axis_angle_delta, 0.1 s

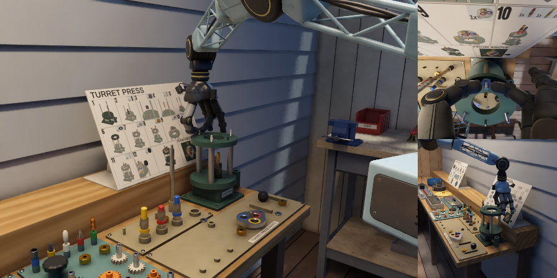R 971 47 216, 2 -1 -100, 38 -92 2, 16, tips 0 -23 158, 30 95 176, 0 16 160, -30 94 176. Camera -99 604 488, 85 -47 -24, -48 -88 2

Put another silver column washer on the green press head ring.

position: -0.1 0.0 1.0; gripper: 2.7; thumb: 0.0 -0.6 0.0; index: 0.0 1.9 -1.1; middle: 0.0 0.8 0.0; ring: 0.0 2.0 -1.1
